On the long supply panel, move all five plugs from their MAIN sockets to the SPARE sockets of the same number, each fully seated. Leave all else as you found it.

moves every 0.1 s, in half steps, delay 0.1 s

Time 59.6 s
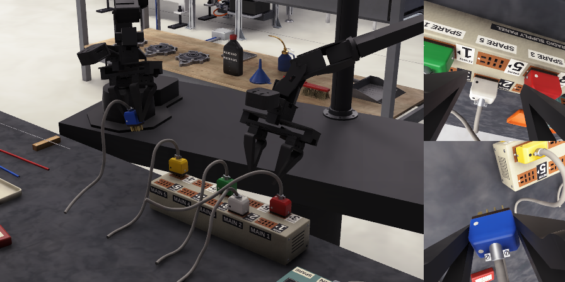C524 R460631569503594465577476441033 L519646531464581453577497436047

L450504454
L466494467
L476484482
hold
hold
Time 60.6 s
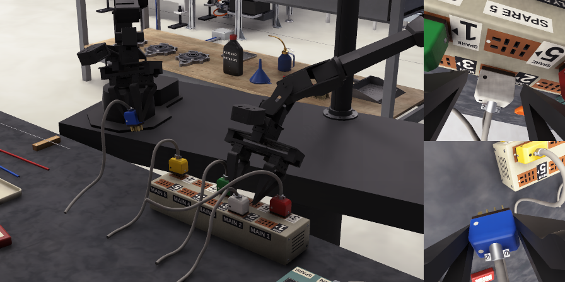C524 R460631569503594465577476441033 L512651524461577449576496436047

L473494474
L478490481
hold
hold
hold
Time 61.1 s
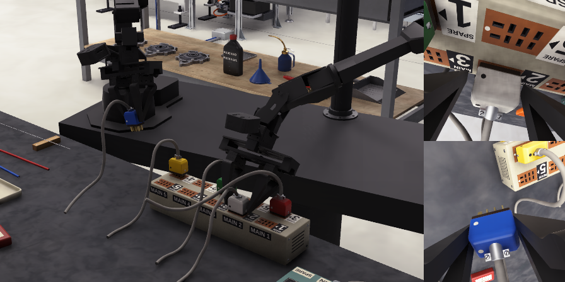C524 R460631569503594465577476441033 L510653521461576449576496436047

L488480498499500506460
L488480498499500506460
L488480498499500506467
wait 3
L484464500486502504500
L480448503477502503500
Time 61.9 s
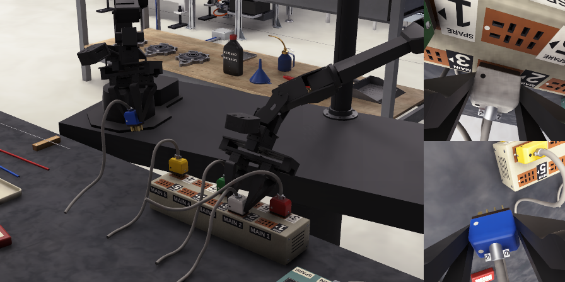C524 R460631569503594465577476441033 L510653521461576448576496436033

L483436497490502522500
L487428495508504539500
L487436495501504523500
L487442499486502501500
L489436496492502510500
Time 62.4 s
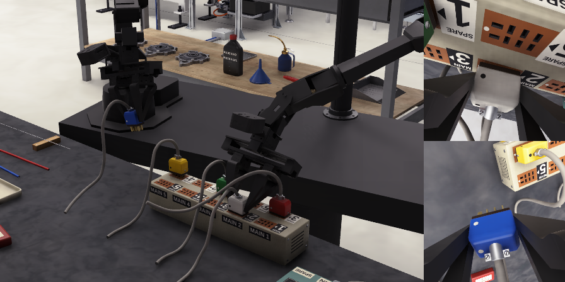C524 R460631569503594465577476441033 L510652521458573447576498436033

L490432490507502529500
L486442488499502518500
L487442495484502496500
L490434492492500507500
L491432483508502527500
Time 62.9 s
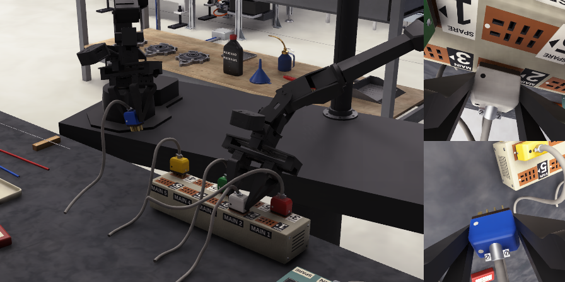C524 R460631569503594465577476441033 L510651522459573445576495436033

L489442483500502516500
L491444488484502496500
L493436487492500507500
L495434481508502527500
L491444479498502515500
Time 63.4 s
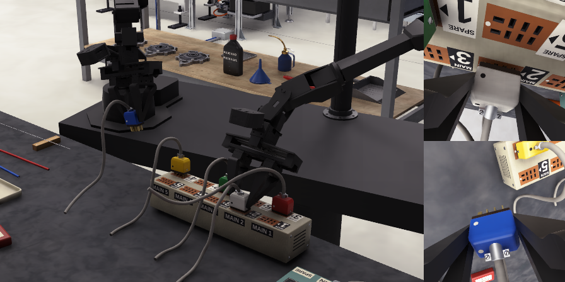C524 R460631569503594465577476441033 L510652521457573447576499435033

L493446487482500495500
L497436485491500504500
L496434479508500527500
L490444476498502515500
L490444485482500492500
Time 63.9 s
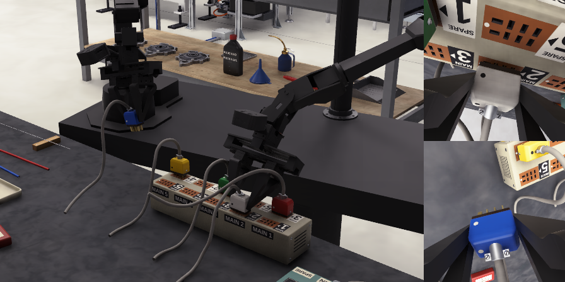C524 R460631569503594465577476441033 L511652521454573449576502435033

L493436484491500504500
L491434479509500528500
L489444478499502518500
L489444487481500494500
L492436486490500506500
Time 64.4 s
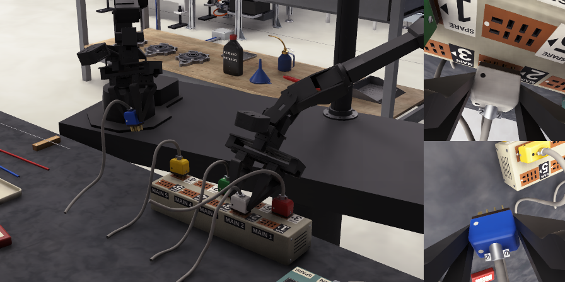C524 R460631569503594465577476441033 L511651521456573447576499435033

L492434482509502528500
L488444480500502516500
L490444490482500492500
L491438488489500503500
L491438483512500532500
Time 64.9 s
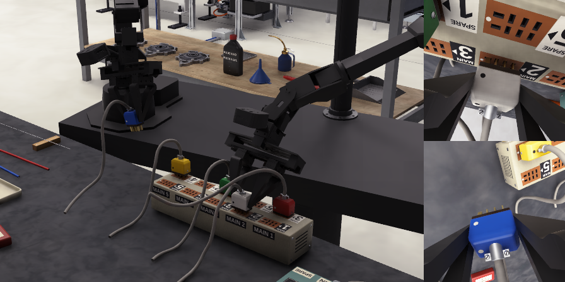C524 R460631569503594465577476441033 L511648520458572445576494435033

L492462489516500529500
L494466494500500509500
L492468502488502493500
L488470509
L487476507
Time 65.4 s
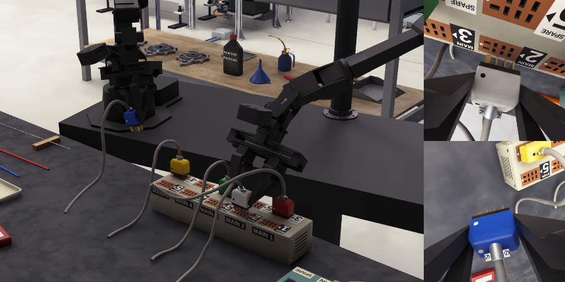C524 R460631569503594465577476441033 L511647519455572447576500435033

hold
hold
L497454517
L506430535498502508500
L515404563500502509500
L519378586
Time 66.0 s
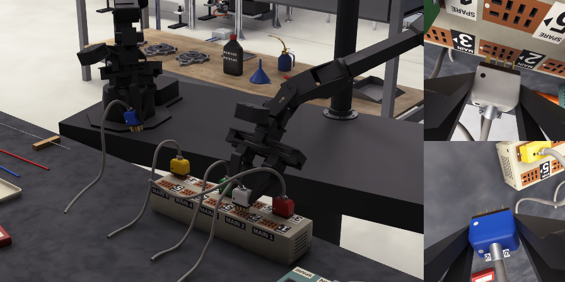C524 R460631569503594465577476441033 L512646521457572446576498436033

L515368600501502510500
L502374604
L467406601502500505500
L434442594500500504500
L412496575502500501500
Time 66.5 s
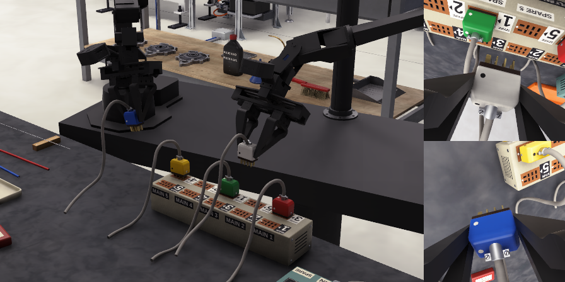C524 R460631569503594465577476441033 L512629540455572447576500435033

L407542551
L416556520
L429556497500498504500
L450542488
L466528488
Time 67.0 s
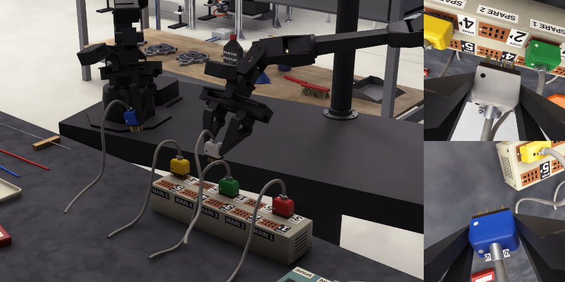C524 R460631569503594465577476441033 L497641548457574447576498435033

L479518493499498506500
L486514497500498504500
L489506499
hold
hold
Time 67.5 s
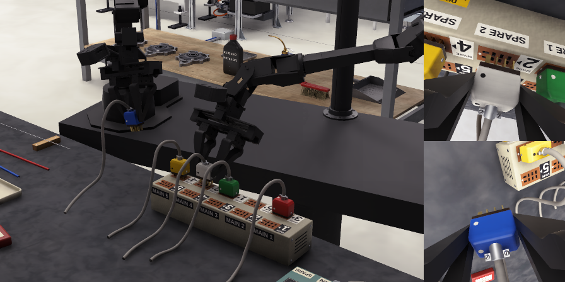C524 R460631569503594465577476441033 L495649547459574447577497436033

hold
L487454499499502511500
L482438499498502515500
L482454499498502512500
L486474501500502509500
L488490500499502506500
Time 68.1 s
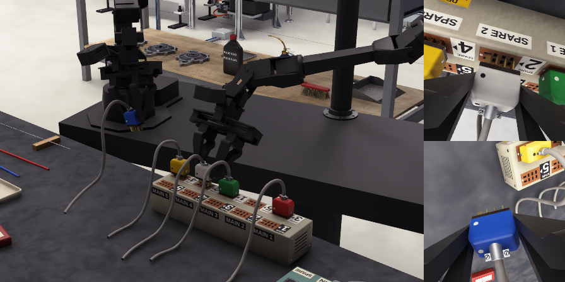C524 R460631569503594465577476441033 L495649547458573447576497435033

L490500501498502503500
L493502501499500502500
L493496501
hold
hold
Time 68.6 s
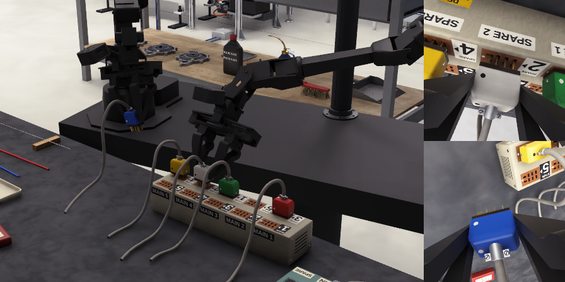C524 R460631569503594465577476441033 L494650547457573446576496435033

L494462499502498508500
L495440497502496513500
L497452498501496510500
L497472498501498507500
L497486498500500504500
L495494497
L495494497
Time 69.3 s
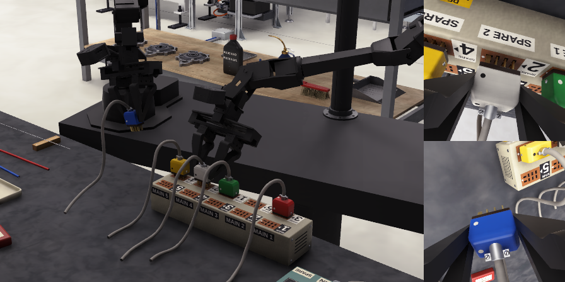C524 R460631569503594465577476441033 L494650547458573446577497436033

L495494497
hold
hold
L508532502505498496500
L517564507505496487500
L518578512501498478500
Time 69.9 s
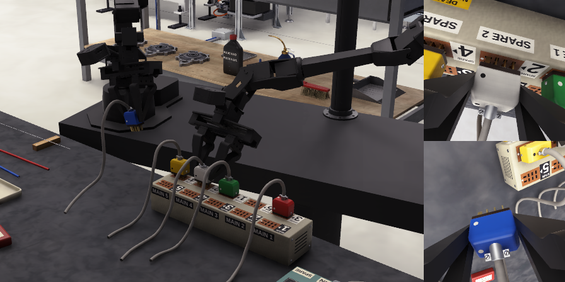C524 R460631569503594465577476441033 L494651547458573446577497436033

L518580517498498471500
L521568512507498488500
L522558505520498504500
L522566510515498494500
L519574515500500475500
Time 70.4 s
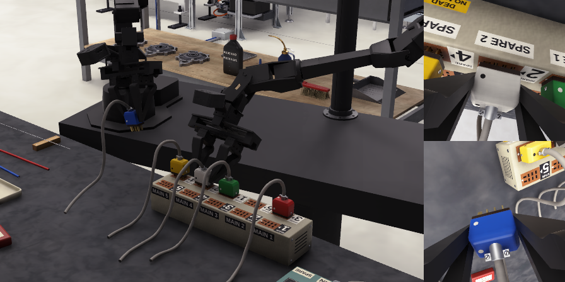C524 R460631569503594465577476441033 L494652547457573448577500436033

L518562512502498480500
L521550507513498498500
L521558512509498491500
L519566515498500476500
L519556511501498482500
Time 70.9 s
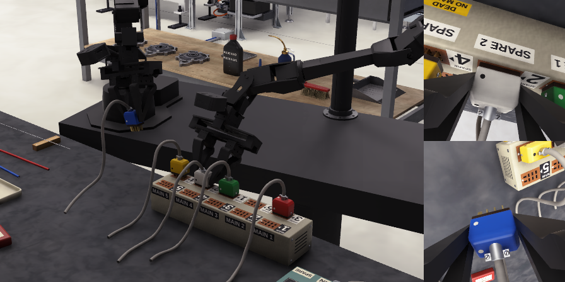C524 R460631569503594465577476441033 L494653547458574447577498436033

L521546507511498497500
L521554512508500490500
L518564517498500478500
L520554513503498483500
L523542508509498496500
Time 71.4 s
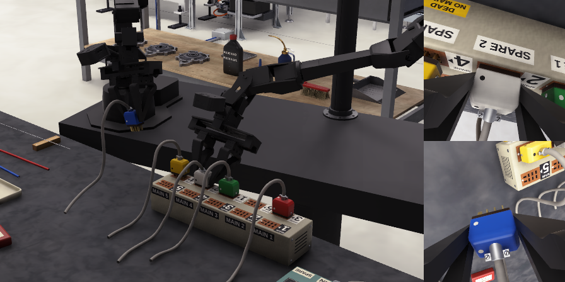C524 R460631569503594465577476441033 L494653547459574446577496436033

L521552512508500490500
L519560515498500478500
L516542511497500480500
L512516507502500492500
L503482504504500505500
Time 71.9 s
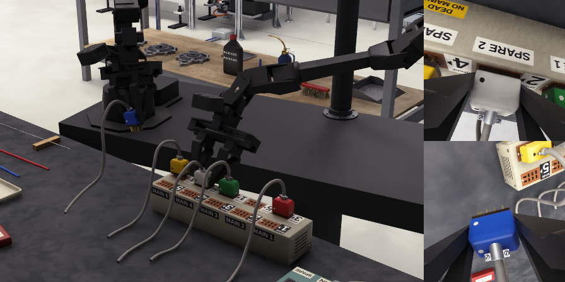C524 R460631569503594465577476441033 L494653547459574446577496436033

L492454502502502513500
L490446501
hold
hold
L494470499499500506500
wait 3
L493470501499500506514
hold
hold
